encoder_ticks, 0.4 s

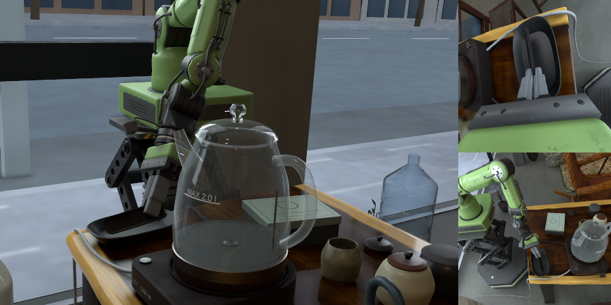R joints 9 63 -20 113 6 -23 -102, 421 -264 42, 33 -49 -81, -94 -8 -34, 6. Torso joints 231. Camera 1338 -710 440, -80 54 -27, 54 84 5
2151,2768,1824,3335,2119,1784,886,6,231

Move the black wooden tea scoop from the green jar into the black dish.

2152,2791,1828,3325,2122,1772,896,0,231
